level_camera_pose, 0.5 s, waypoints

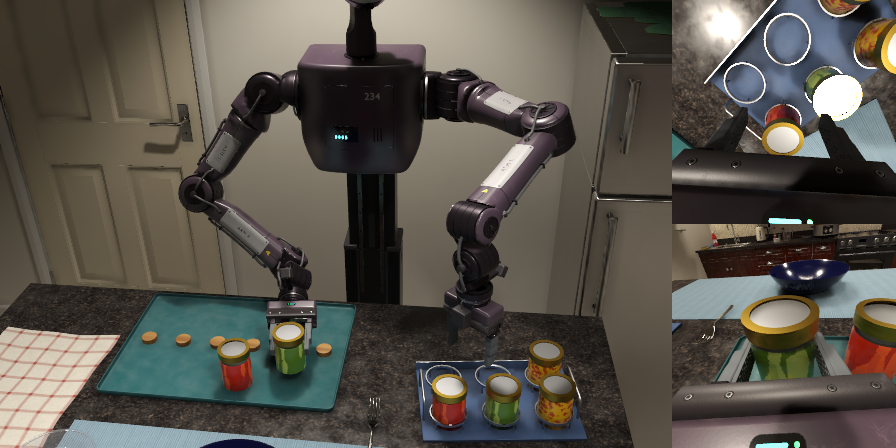R -145 1022 1256, -2 21 -98, -100 0 2, 63. L 227 947 1145, 0 100 0, 65 0 -76, 82. Base. Camera 1101, -2 49 87, 100 4 0
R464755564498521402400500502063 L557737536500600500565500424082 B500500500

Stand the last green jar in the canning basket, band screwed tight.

R476753571525521405403500475051 L534734555501600500598499519082
